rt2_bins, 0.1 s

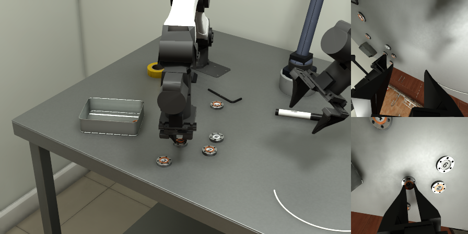R 412 -66 20, 1 2 -100, -57 82 1, 20. L 262 163 98, 45 -45 -77, 21 89 -40, 75. Camera 1264 657 771, -64 -56 -53, -65 76 0

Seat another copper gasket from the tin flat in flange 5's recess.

0 127 127 128 129 127 128 220 128 128 128 128 128 128 0
